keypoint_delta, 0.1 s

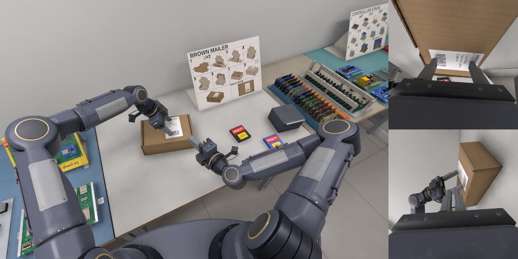R -7 604 418, -61 18 77, 11 98 -14, 7. L -111 648 525, 46 89 8, -18 0 98, 72. Base. Head -10 52. Camera 1543, 0 79 61, 100 0 0

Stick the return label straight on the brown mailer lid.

R500500500500496500501505499 L499507499500501505502500496 B500500500 E499500
